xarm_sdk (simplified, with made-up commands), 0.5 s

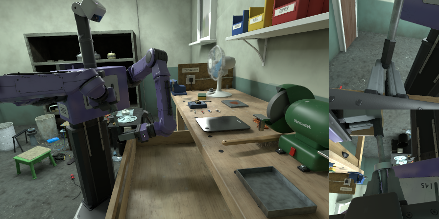R 295 -56 294, -46 60 -65, -66 -72 -21, 17. L 319 -42 157, -71 -68 -18, -68 73 -4, 10. Camera 933 -440 501, -63 72 -30, 76 65 -4
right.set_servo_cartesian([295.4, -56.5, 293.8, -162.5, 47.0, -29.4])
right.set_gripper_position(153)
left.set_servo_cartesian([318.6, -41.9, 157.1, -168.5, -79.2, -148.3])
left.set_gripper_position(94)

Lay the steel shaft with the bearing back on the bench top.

right.set_servo_cartesian([296.6, -55.3, 278.9, -163.1, 45.7, -29.9])
right.set_gripper_position(152)
left.set_servo_cartesian([316.5, -44.9, 166.6, -164.2, -80.7, -152.7])
left.set_gripper_position(0)
